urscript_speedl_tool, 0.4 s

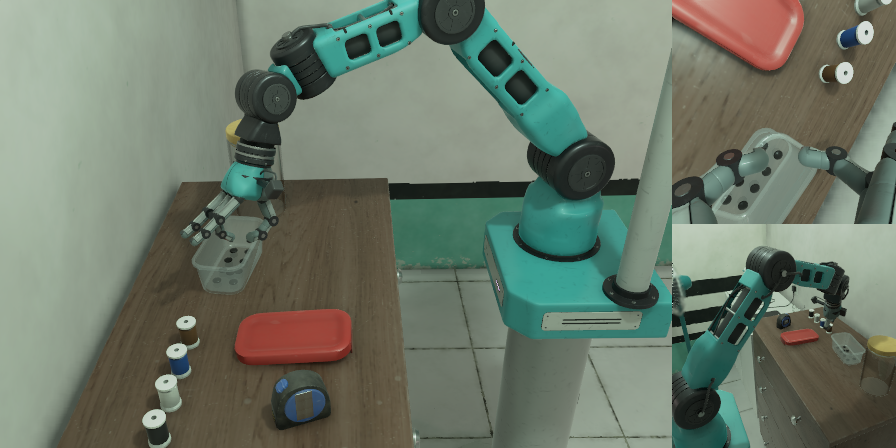R -168 548 839, -23 92 -32, -79 -37 -49, 20, tips 0 -18 108, 19 83 111, 0 16 109, -19 82 112. Camera 1607, -2 53 85, 100 3 0

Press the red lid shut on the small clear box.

speedl(in_tool([0.050, -0.011, 0.007, 0.01, -0.13, 0.72]), a=5)
rq_move(206)
set_thumb([0.000, 0.000, 0.000])
set_index([0.000, 0.000, 0.000])
set_middle([0.000, 0.000, 0.000])
set_ring([0.000, 0.000, 0.000])
